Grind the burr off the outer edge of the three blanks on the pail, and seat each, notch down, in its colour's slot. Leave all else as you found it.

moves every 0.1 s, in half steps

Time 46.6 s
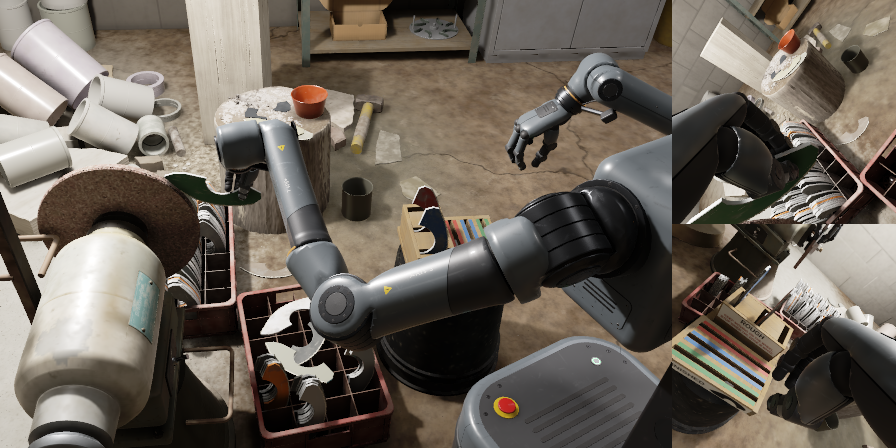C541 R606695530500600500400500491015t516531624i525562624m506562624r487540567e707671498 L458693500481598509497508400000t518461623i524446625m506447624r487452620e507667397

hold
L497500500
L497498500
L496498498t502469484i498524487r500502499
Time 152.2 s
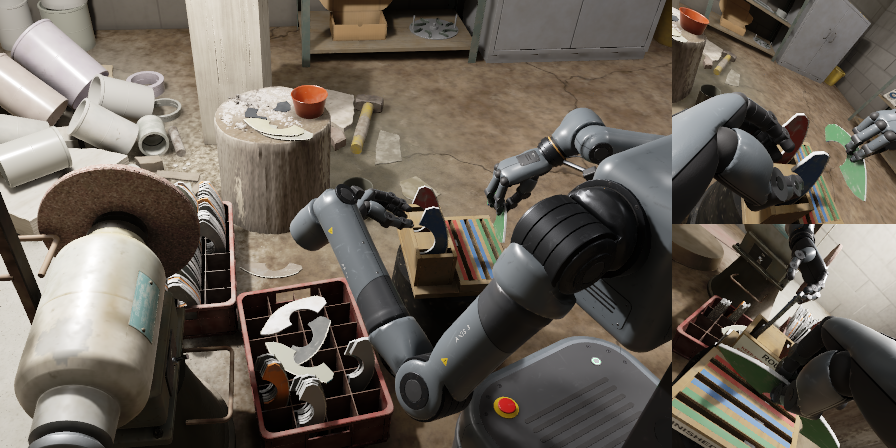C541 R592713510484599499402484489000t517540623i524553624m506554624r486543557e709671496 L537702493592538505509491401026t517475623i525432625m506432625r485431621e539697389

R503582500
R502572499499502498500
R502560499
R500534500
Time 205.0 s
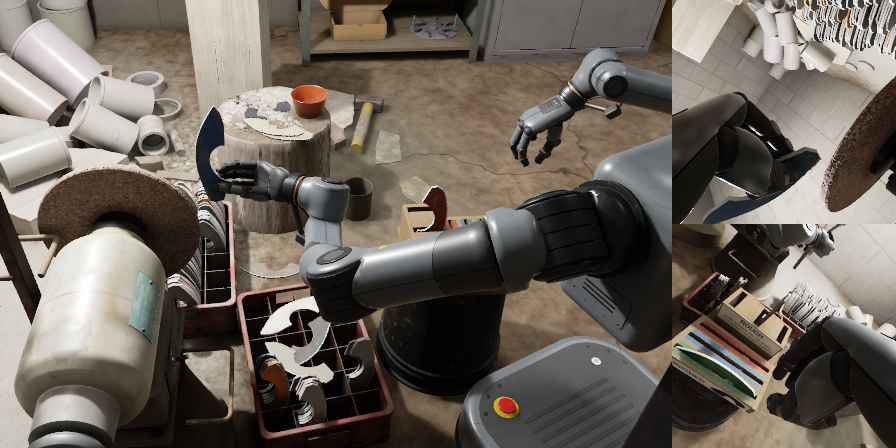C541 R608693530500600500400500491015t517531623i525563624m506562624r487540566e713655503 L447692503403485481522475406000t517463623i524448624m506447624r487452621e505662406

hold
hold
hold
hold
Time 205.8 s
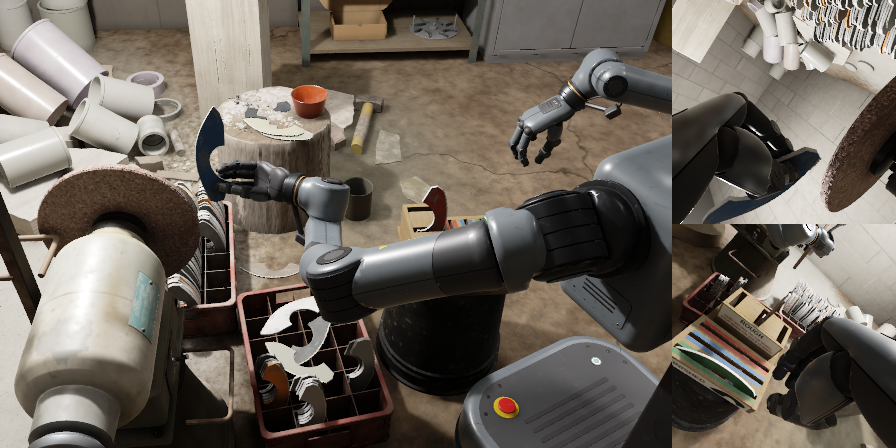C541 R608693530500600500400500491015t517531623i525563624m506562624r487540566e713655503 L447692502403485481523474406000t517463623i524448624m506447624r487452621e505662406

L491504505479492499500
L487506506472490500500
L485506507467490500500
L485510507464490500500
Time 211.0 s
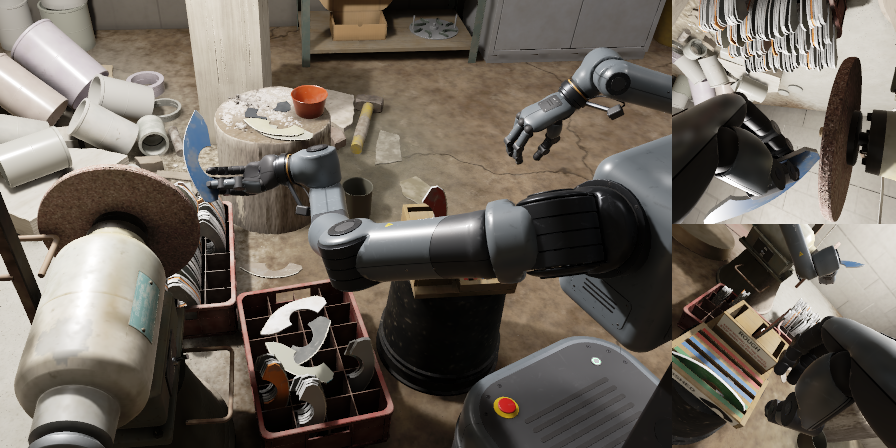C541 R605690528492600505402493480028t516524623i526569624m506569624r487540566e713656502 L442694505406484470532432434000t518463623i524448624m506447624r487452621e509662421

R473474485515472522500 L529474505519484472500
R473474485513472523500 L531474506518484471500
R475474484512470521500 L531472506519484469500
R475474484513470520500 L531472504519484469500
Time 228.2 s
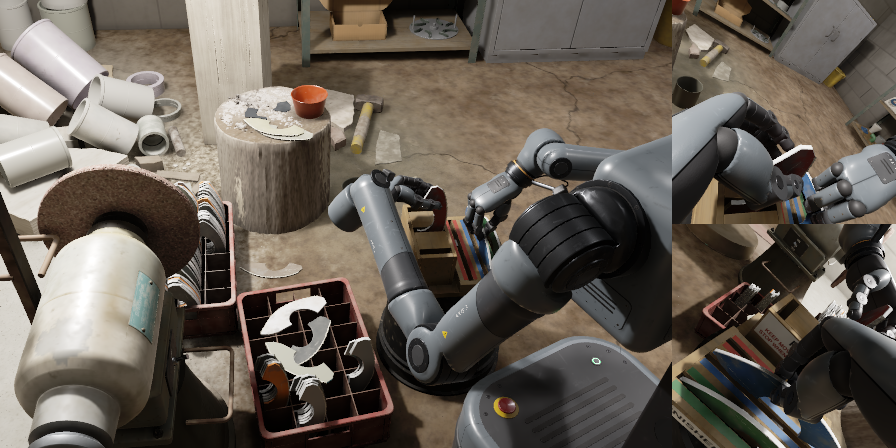C541 R584728510495600500404495473000t516539623i524554624m506552624r486543556e695679499 L555709516594533505510487401026t517475624i525432624m506432625r486432621e544699406

hold
hold
hold
L499500498
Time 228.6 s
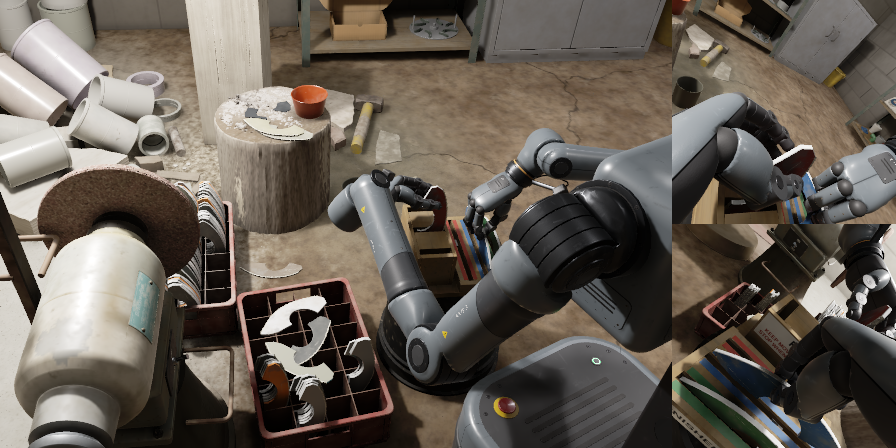C541 R584728510495600500404495474000t516539623i524554624m506552624r486543556e695679499 L555709516594533505510487401026t517475624i525432624m506432625r486432621e544699406

hold
hold
L500500500
hold
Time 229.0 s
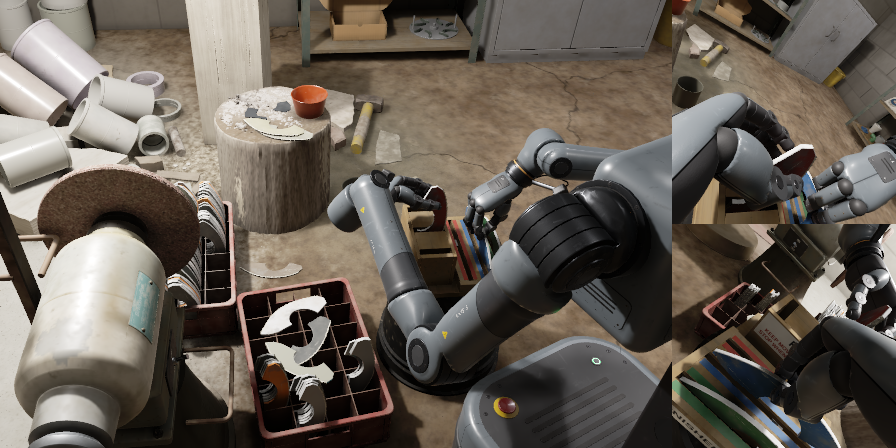C541 R584728510495600500404495474000t516539623i524554624m506552624r486543556e695679499 L555709516594533505510487401026t517475624i525432624m506432625r486432621e544699405

hold
hold
hold
hold
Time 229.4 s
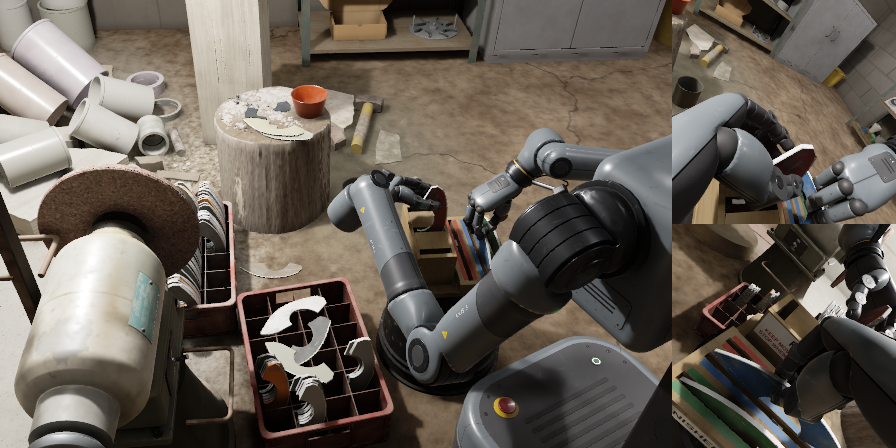C541 R584728510495600500404495474000t516539623i524554624m506552624r486543556e695679499 L555709516594533505510487401026t517475624i525432624m506432625r486432621e544699405

hold
hold
hold
hold
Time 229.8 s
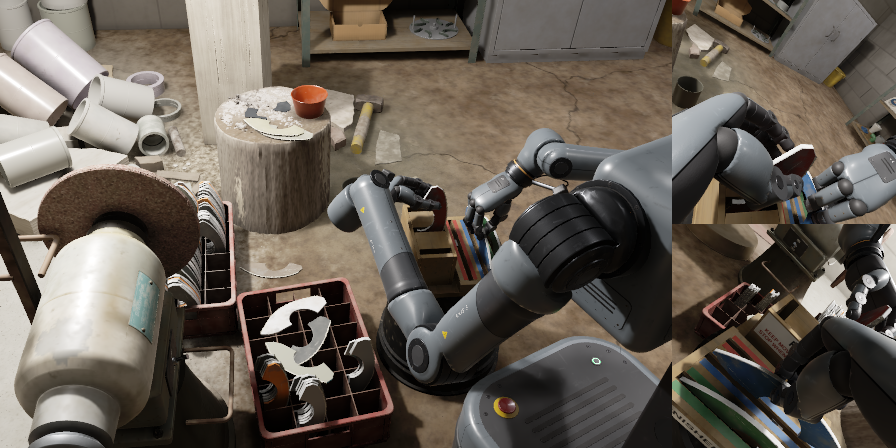C541 R584728510495600500404495474000t516539623i524554624m506552624r486543556e695679499 L555709516594533505510487401026t517475624i525432624m506432625r486432621e544699405

R497508500500502500500 L500500503t500497500i500502500m500503500r500502500
R497516500500504500500 L501500504t500495500i500504500m500506500r500504500
R499518498 Lt500495500r500504500
R500518500 Lt500496500i500504500m500506500r500504500
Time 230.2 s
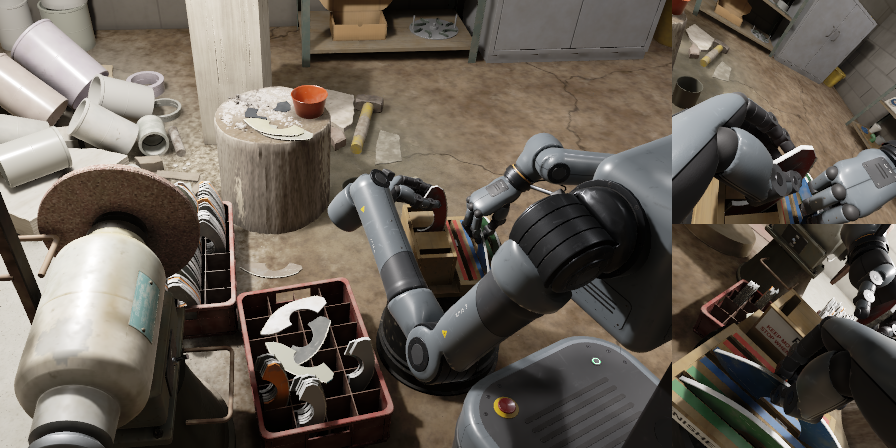C541 R583731510495600499403495475000t516539623i524554624m506552624r486543556e694680498 L555709517594533505510487401017t517470624i525435624m506437625r486436621e544699406

R500518500 L500500500t500496500i500504500m500506500r500504500
R500518500 Lt500496500i500504500m500506500r500504500
R500516500 Lt500496500i500504500m500506499r500505500
R500516500 Lt500501500i500504500m500506500r500505500
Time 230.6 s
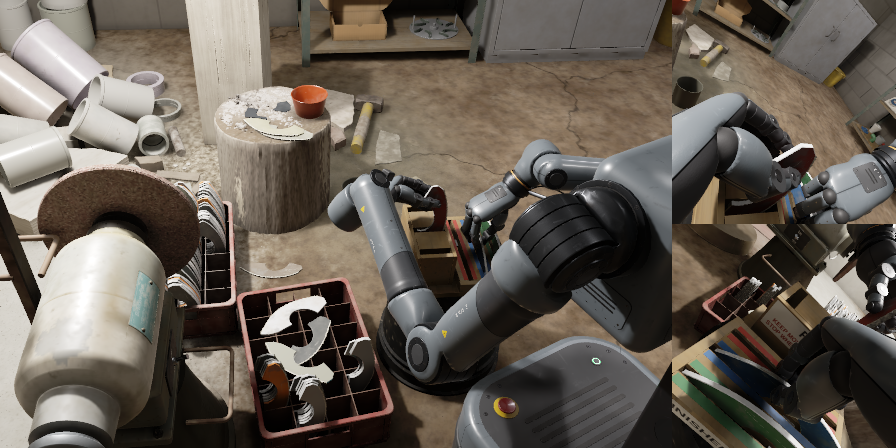C541 R583735510495600500403495475000t516539623i524554624m506552624r486543556e694681498 L555709517594533505510487401008t517467624i525440625m506445625r486441621e544699406

R500510500 Li500504500m500505500r500505500
Li500505500r500505500
Li500505500r500505500
R502504499 Li500505500
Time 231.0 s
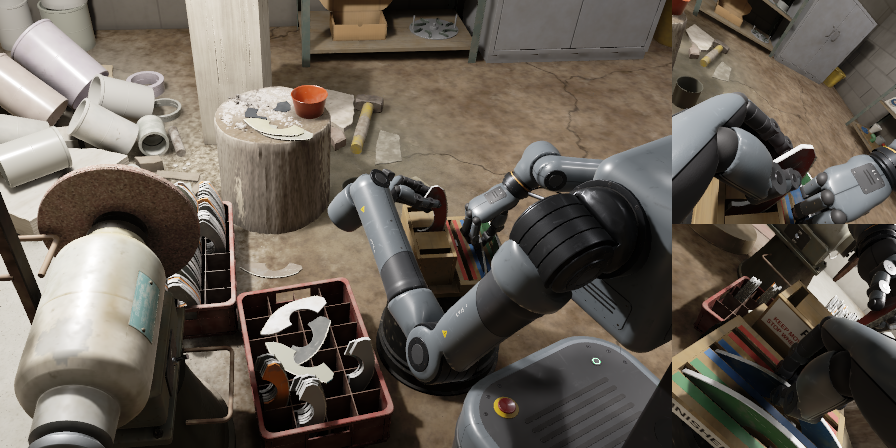C541 R583735510495600500403495475000t516539623i524554624m506552624r486543556e694681497 L555709517594533505510487401005t517469624i524446625m506448625r487448621e544699406

Lt500491498i500503499m500503499r500505500
Lt502477492i499509495m500507496
Rt504530485i498479489 Lt504467485i499515492m500511494
Lt505466483i499516491m500512493
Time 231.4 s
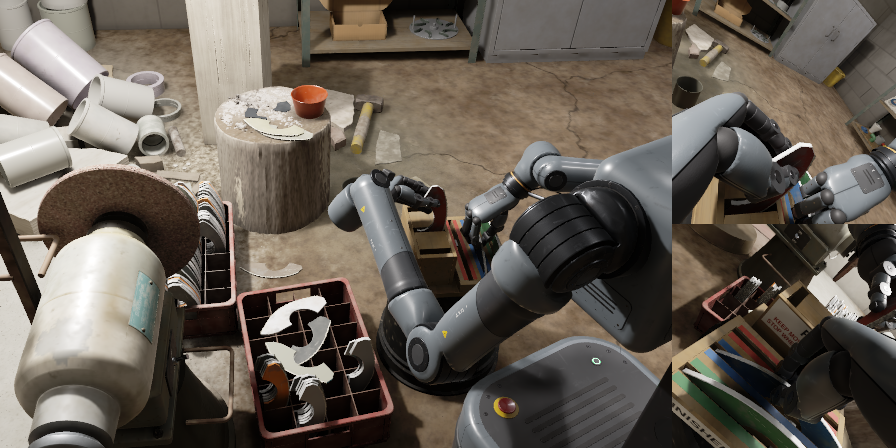C541 R583735510495600500403495475000t517539623i524554624m506552624r486543556e694681497 L555709516594533505510487401000t516465623i524449623m506449625r487452621e544699406

Lt505466484m500513493r500501500
Li499516492
hold
hold
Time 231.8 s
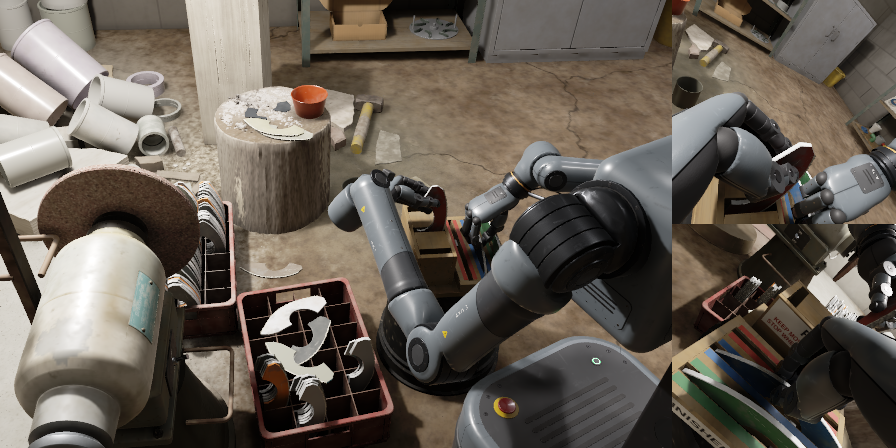C541 R583735510495600500403495475000t517539623i524554624m506552624r486543556e694681497 L555709516594533505510487401000t516464623i524449623m506449625r487452621e544699406

hold
hold
hold
Rt502521492i499486494m500490495 L500480503
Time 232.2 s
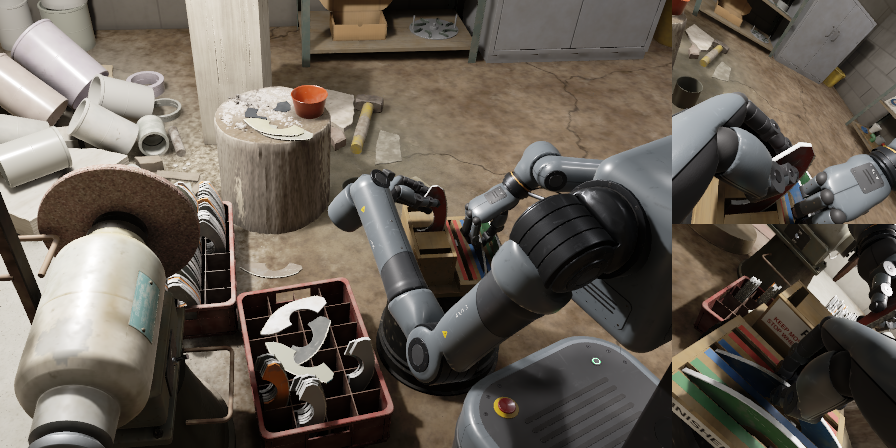C541 R583735510495600500403495475000t517539623i524554624m506552624r486543556e694681497 L555709516594533505510487401000t516464623i524449623m506449625r487452621e544699406

Rt500505499i500497499m500498499 L501458504
Rt500499500i500501500m500501500 L502442506
Ri500501500m500501500 L502438506
Rt500499500i500502500m500502500 L502436506
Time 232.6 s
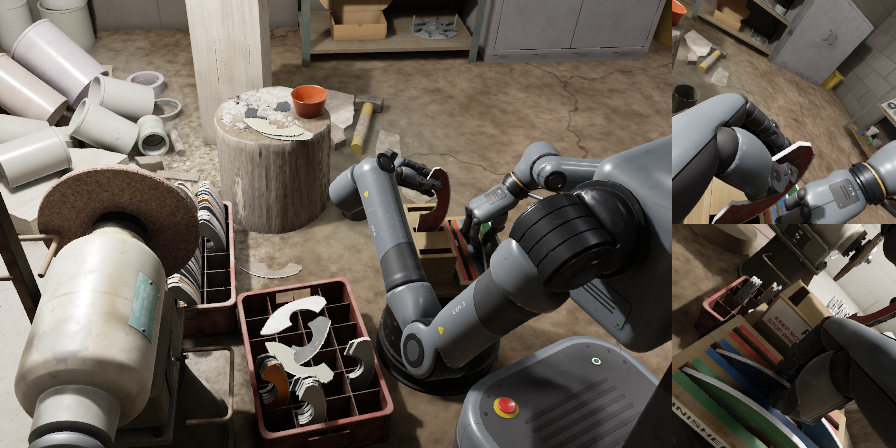C541 R583736510495600500403495475002t516536623i524556625m506554624r486543556e694681497 L555696518594533505510487401000t516464623i524448623m506448625r487452621e542698407

R500502500t500498500i500502500m500502500 L504436505t506468484m500515492
Rt500495500i501506500m500508500r500499502 L504436505
Rt500494500i501507500r500499505 L502436506
Rt500497500i500505500r500499505 L501442504
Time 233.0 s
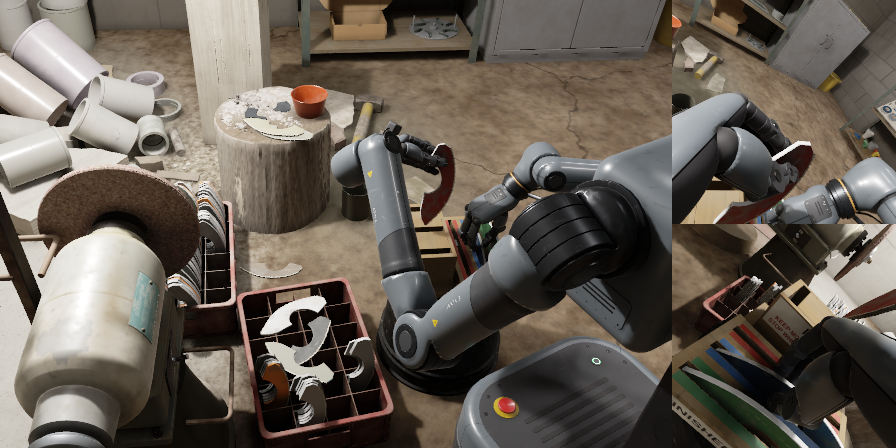C541 R583736510495600500403495475014t516531623i525562625m506561624r487542560e694681497 L556683519594533505510487401000t517464623i524448624m506449625r487452621e539696410

R500496500r500499505 L502450503
R500476500r500499505 L501470502
R500450500r500499504
R501424502r500499503
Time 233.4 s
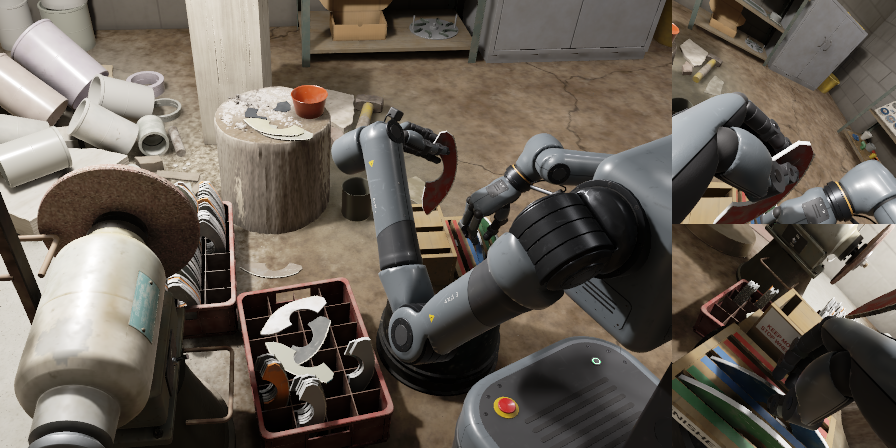C541 R583729510495600500403495475015t516531623i525563625m506562624r487541565e694680498 L556678519594533505510486401000t517464623i524448624m506449625r487452621e538695412

R508410507
R523410520500504497500
R540418535500508497500
R554426546500512497500
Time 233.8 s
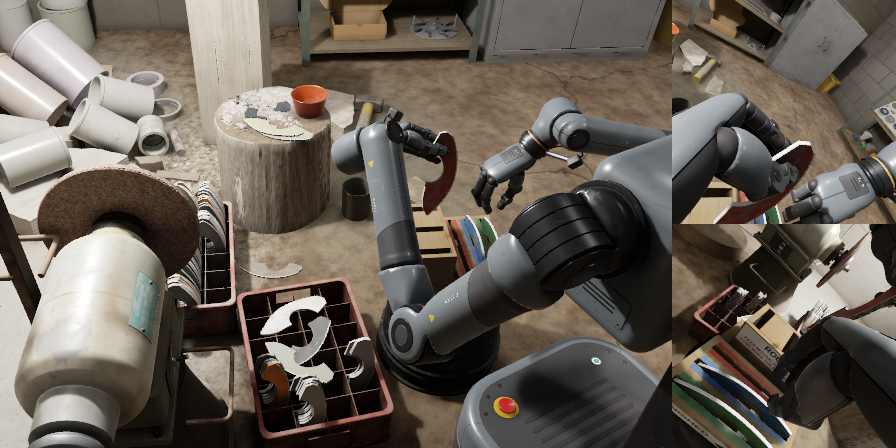C541 R590710515496600501402496479015t516531623i525563625m506562624r487540566e699673502 L556678519594533505510487401000t517464623i524448624m506449625r487452621e538695412

R561434551499512496500
R563438554499512496500
R562440553499512496500 Lm500515490
R554448546499510496500
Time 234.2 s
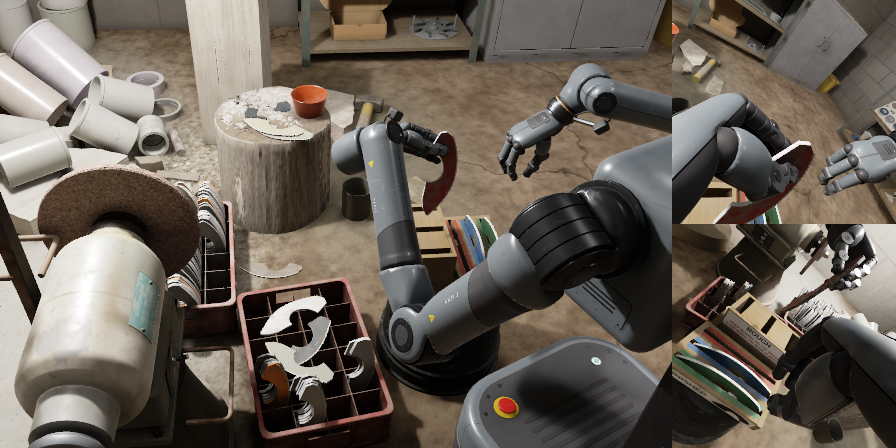C541 R602699525498600501401499487015t516531623i525563625m506562624r487540566e709662503 L556678519594533505510487401000t517464623i524448624m506449625r487452621e538695412

R544458536498508497500
R525476521
hold
hold
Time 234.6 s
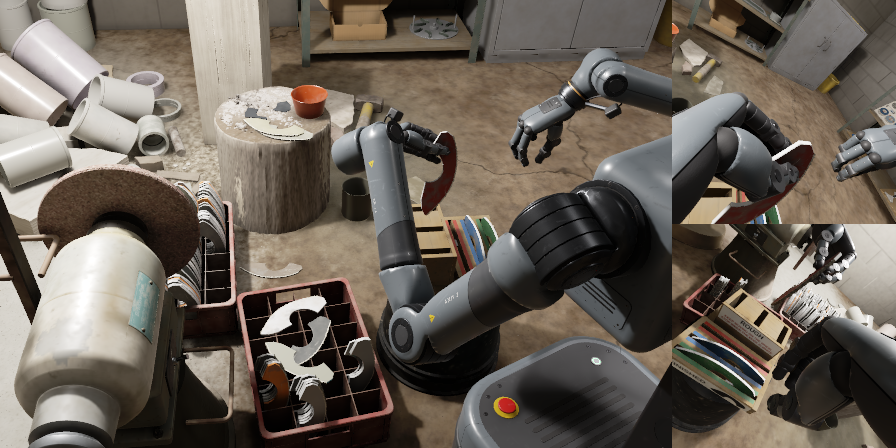C541 R608693530500600500400500490015t516531623i525563625m506562624r487540566e713658502 L556678519594533505510487401000t517464623i524448624m506449625r487452621e538695412

hold
hold
hold
hold
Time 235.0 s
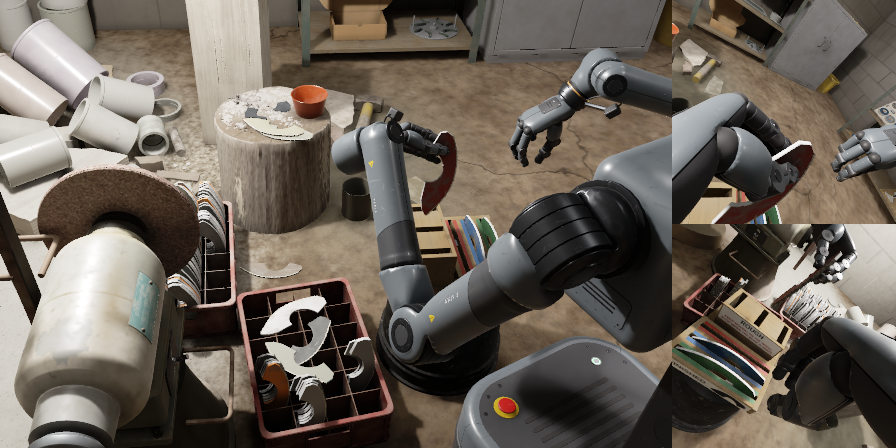C541 R607693530500600500400500490015t516531623i525563625m506562624r487540566e712658502 L556678519594533505510487401000t517464623i524448624m506449625r487452621e538695412

hold
hold
hold
hold
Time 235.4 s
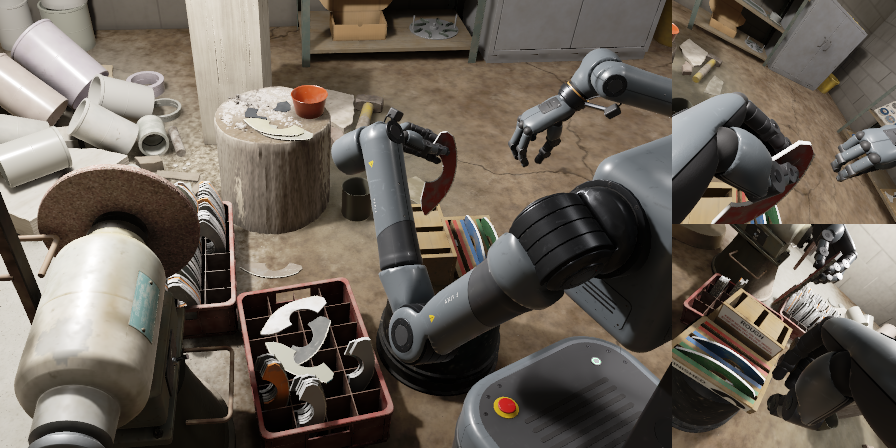C541 R607693530500600500400500490015t516531623i525563625m506562624r487540566e712658502 L556678519594533505510487401000t517464623i524448624m506449625r487452621e538695412

L497498500
L475494491499498506500
L448488483501498512500e480490498
L423482477501498517500
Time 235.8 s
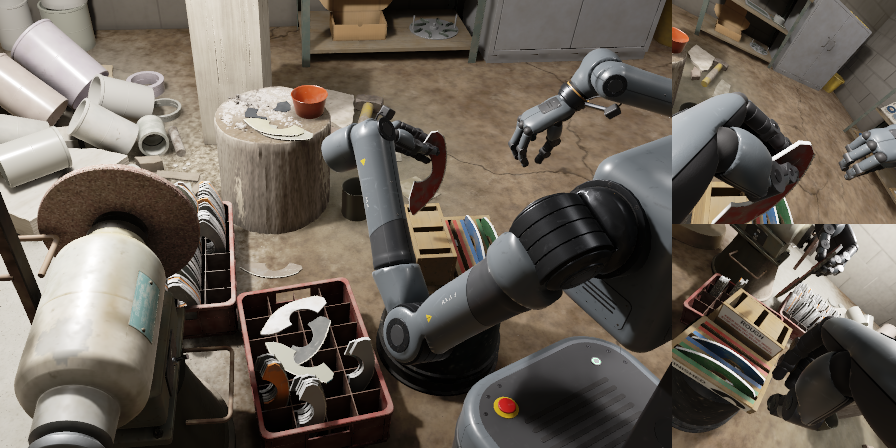C541 R607693530500600500400500490015t516531623i525563625m506562624r487540566e712658502 L551677517593537506511487401000t517464623i524448624m506449625r487452621e536694411

L406478472501498520500
L400476470502498522500
L398476468502500522500
L401478469499500521500
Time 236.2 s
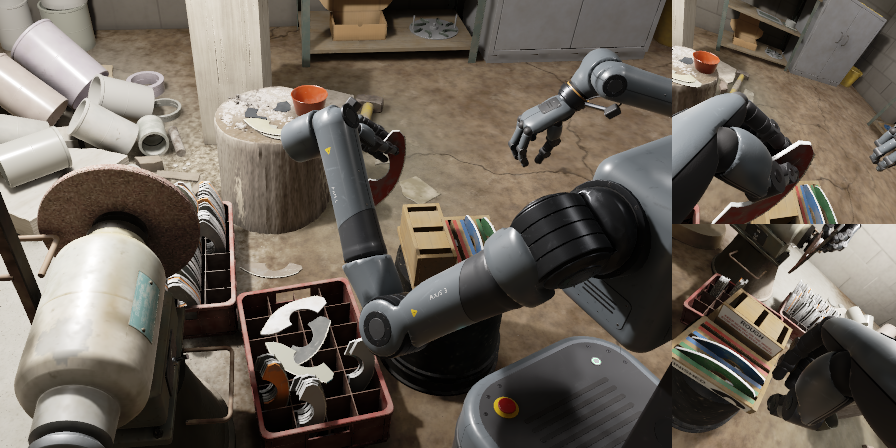C541 R607693530500600500400500490015t516531623i525563625m506562624r487540566e712658502 L527672510585552507514491401000t517464623i524448624m506449625r487452621e526688410

L401478469499498521500
L400480470500498526500
L401480471501498527500
L413488477500500533500
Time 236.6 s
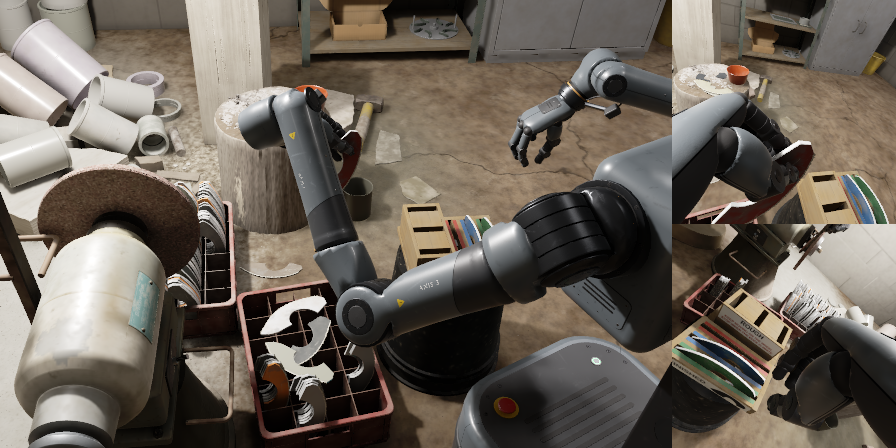C541 R607693530500600500400500490015t516531623i525563625m506562624r487540566e712658502 L508669505576565509517493402000t517464623i524448624m506449625r487452621e517679408

L427496481499502537500
L446502489499502537500
L461506495499502537500
L469512499499502537500
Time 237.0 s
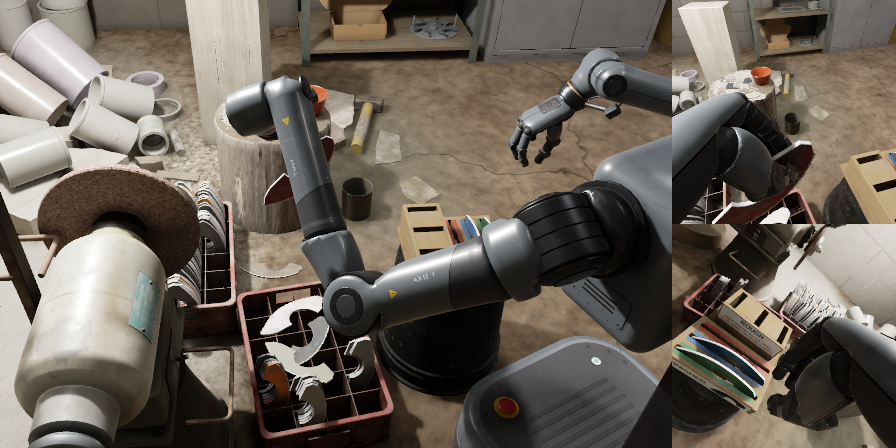C541 R607693530500600500400500490015t516531623i525563625m506562624r487540566e712658502 L493670502553585507517498401000t517464623i524448624m506449625r487452621e512673407

L472512500499504537500
L473514498497504538500
L474512500497504538500
L474514500499502537500
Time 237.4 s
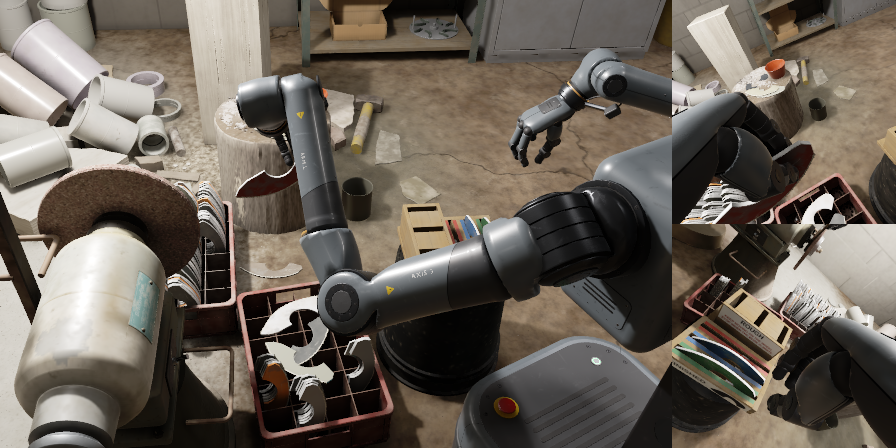C541 R607693530500600500400500490015t516531623i525563625m506562624r487540566e712658502 L487673502528596505514501401000t517464623i524448624m506449625r487452621e510671405

L474514500499502537500
L473516498499504537500
L473514498499504537500
L473514498499504537500
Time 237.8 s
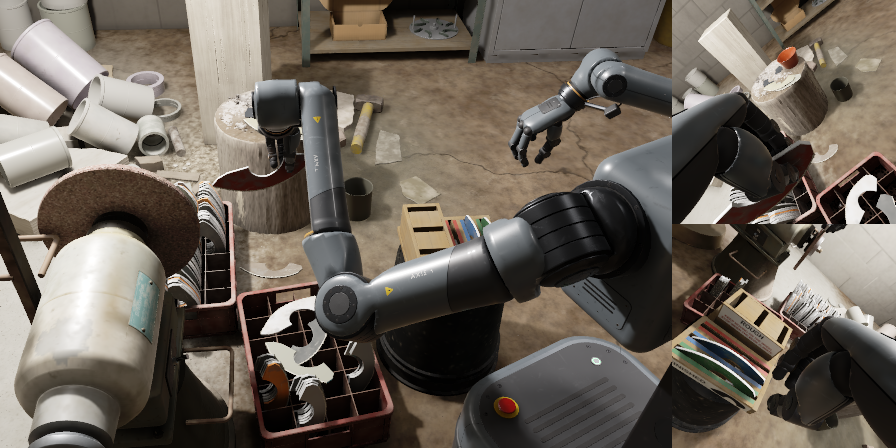C541 R607693530500600500400500490015t516531623i525563625m506562624r487540566e712658502 L480677502501600504512504401000t517464623i524448624m506449625r487452621e509670402

L473516498497502538500
L474518500499502537500
L472520500499504537500m500516490
L465528497496504537500
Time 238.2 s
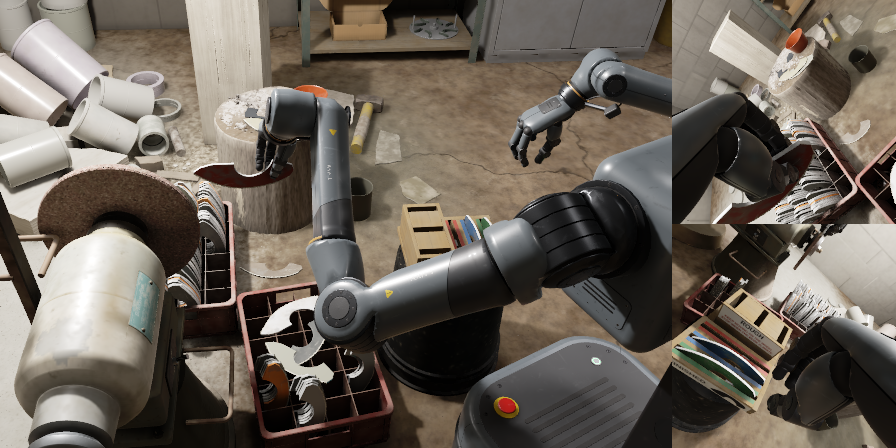C541 R607693530500600500400500490015t516531623i525563625m506562624r487540566e712658502 L474680502477597503509505401000t517464623i524448624m506449625r487452621e509670398

L459538497494504535500
L461540495494504528500
L466536496495504522500
L480520498497502512500
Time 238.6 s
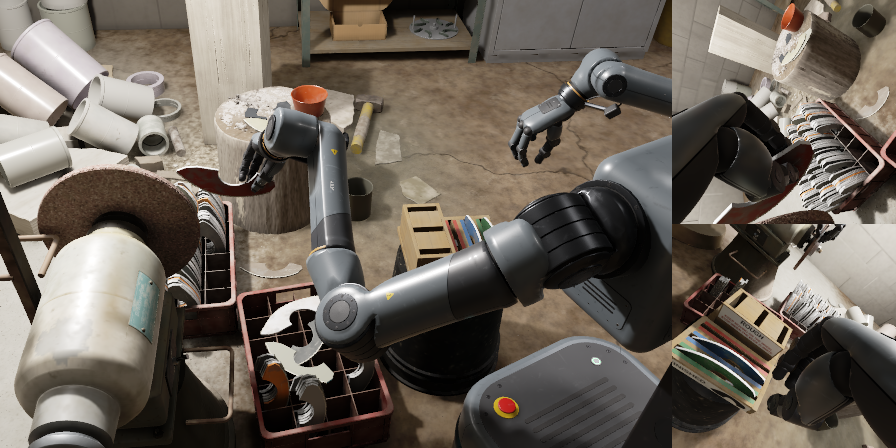C541 R607693530500600500400500490015t516531623i525563625m506562624r487540566e712658502 L464689501456590500505502400000t517464623i524448624m506449625r487452621e509671395

L493506498499502506500
hold
hold
hold
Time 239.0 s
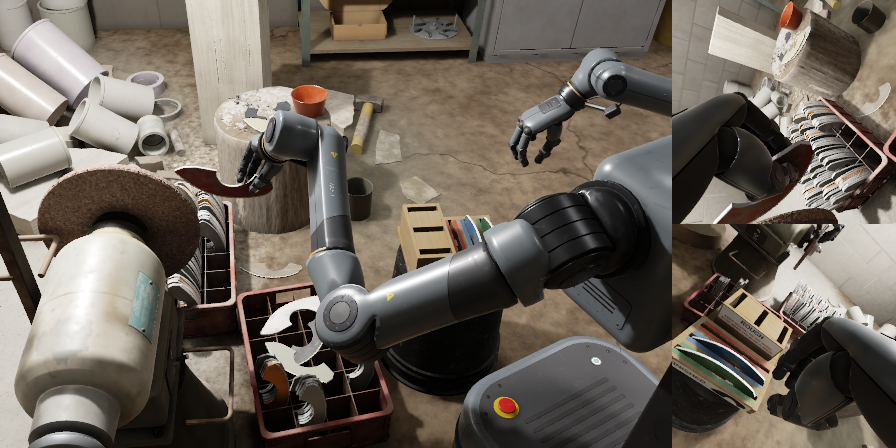C541 R607693530500600500400500490015t516531623i525563625m506562624r487540566e712658502 L464689501455589500504502400000t517464623i524448624m506449625r487452621e509671395

hold
hold
hold
hold
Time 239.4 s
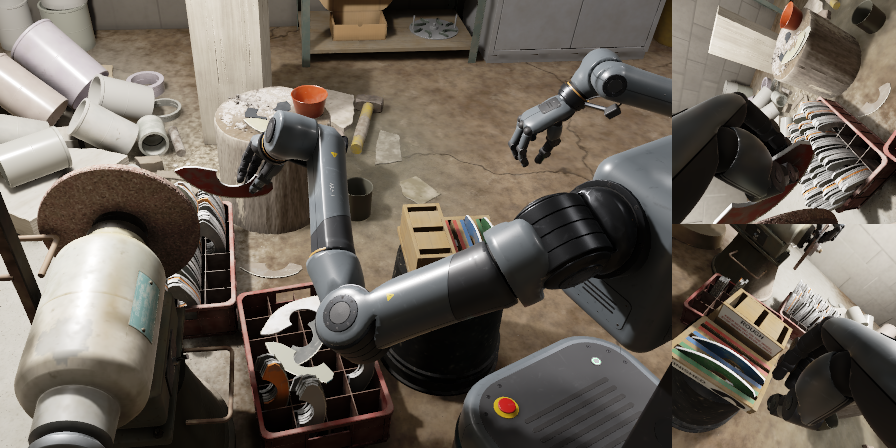C541 R607693530500600500400500490015t516531623i525563625m506562624r487540566e712658502 L464689501455589500504502400000t517464623i524448624m506449625r487452621e509671395

hold
hold
L487510500502498496500
L477522500505498491500
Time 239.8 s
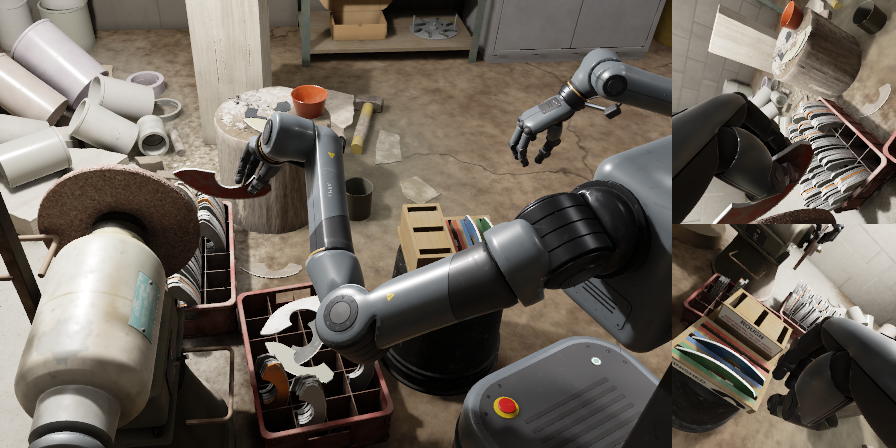C541 R607693530500600500400500490015t516531623i525563625m506562624r487540566e712658502 L462691501457590500505503400000t517464623i524448624m506449625r487452621e509671395

L479518499504500489500
L489508499503500490500
L494500499501500494500
L497500500501500494500
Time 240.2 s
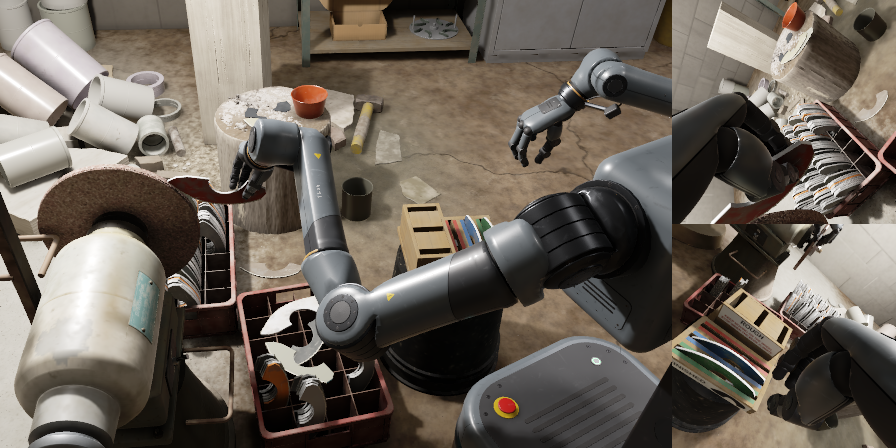C541 R607693530500600500400500490015t516531623i525563625m506562624r487540566e712658502 L460693501462593502505504400000t517464623i524448624m506449624r487452621e509671396

hold
hold
L500500500
hold
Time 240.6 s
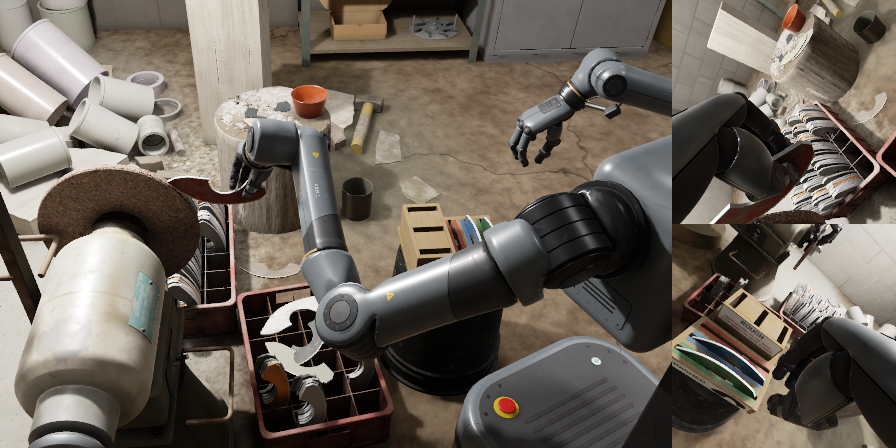C541 R607693530500600500400500490015t516531623i525563625m506562624r487540566e712658502 L460692501464593502505504400000t517464623i524448624m506449624r487452621e509671396

hold
hold
hold
Lt506469485m500517490
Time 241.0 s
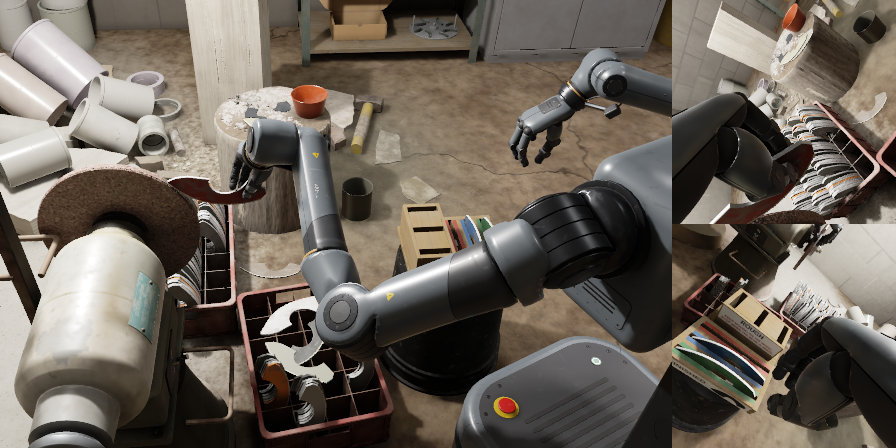C541 R607693530500600500400500490015t516531623i525563625m506562624r487540566e712658502 L460693501463593502505504400000t517464623i524448624m506449624r487452621e509671396

hold
hold
hold
L502500499499502498500
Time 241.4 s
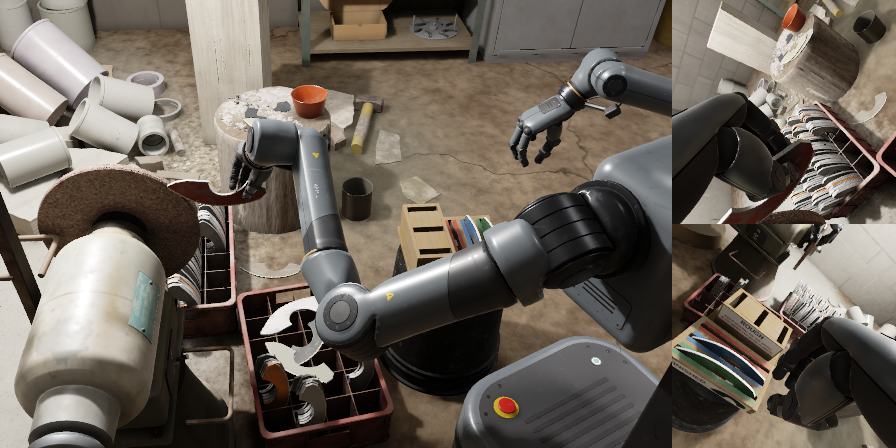C541 R607693530500600500400500490015t516531623i525563625m506562624r487540566e712658502 L460693501464593502505504400000t518464623i524448624m506450624r487452621e509671396

L502500499498506497500
hold
hold
hold
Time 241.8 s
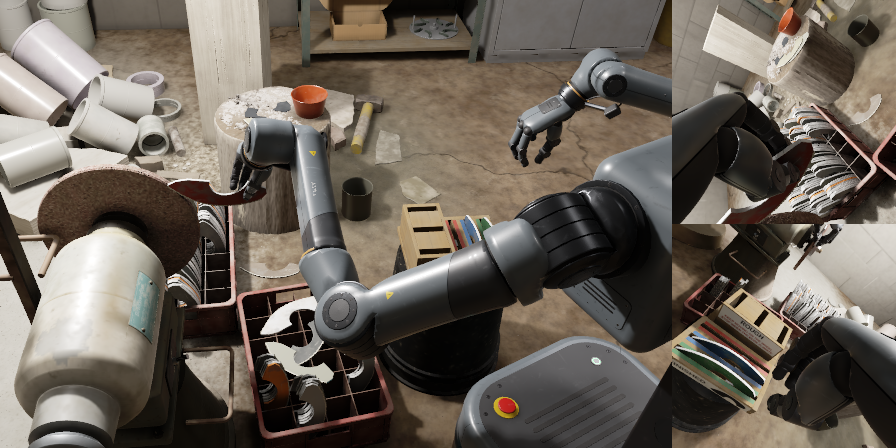C541 R607693530500600500400500490015t516531623i525563625m506562624r487540566e712658502 L460693501465594502503503400000t518464623i524448624m506450624r487452621e509670396

L500500500
hold
hold
hold
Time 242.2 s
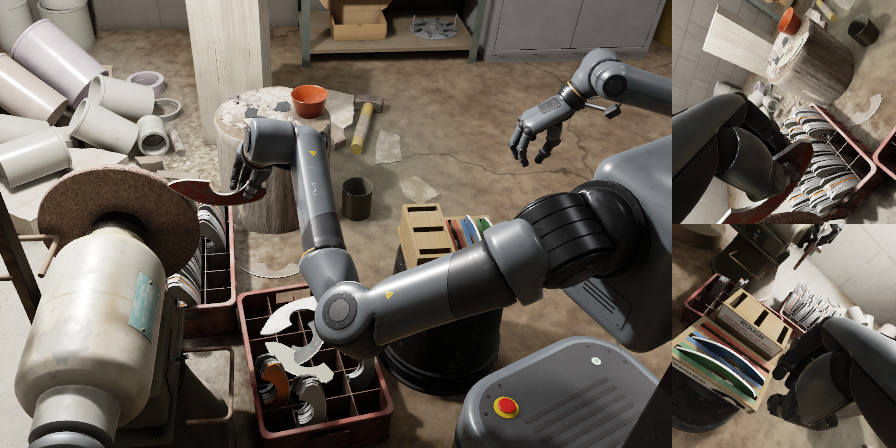C541 R607693530500600500400500490015t516531623i525563625m506562624r487540566e712658502 L460693501465594502503503400000t518464623i524448624m506450624r487452621e509670396

hold
hold
hold
L494498499500500503500
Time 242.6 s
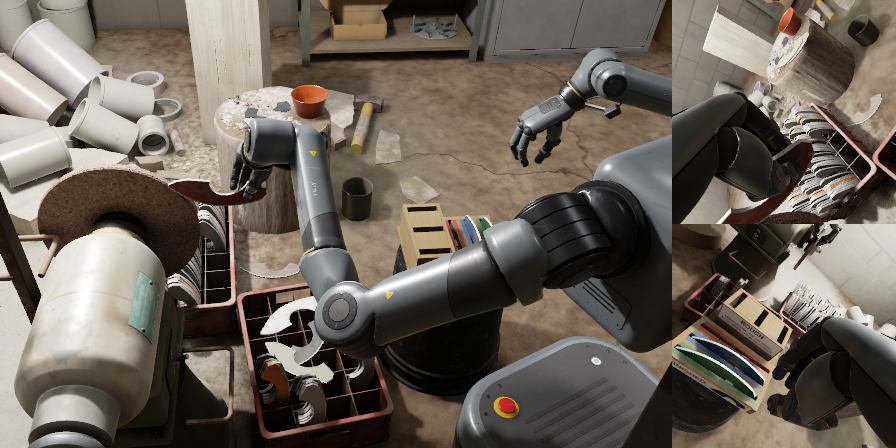C541 R607693530500600500400500490015t516531623i525563625m506562624r487540566e712658502 L460693501465594502503503400000t518464623i524448624m506450624r487452621e509670396

L492498499499500506500
L492504499499500511500t504468485m500515490
L492508499498500514500
L496508498
